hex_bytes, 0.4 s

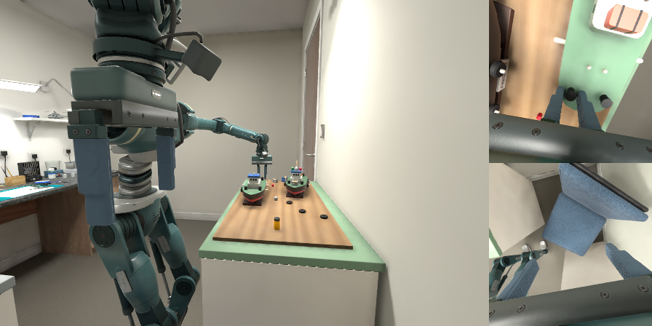R -116 65 244, 0 100 0, -13 0 -99, 110. L 97 238 1205, 1 100 0, -99 1 14, 23. Base. Camera 330, 0 13 99, 100 0 0

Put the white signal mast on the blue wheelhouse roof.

8008008008008008000006E87E0707800800800B84800800800
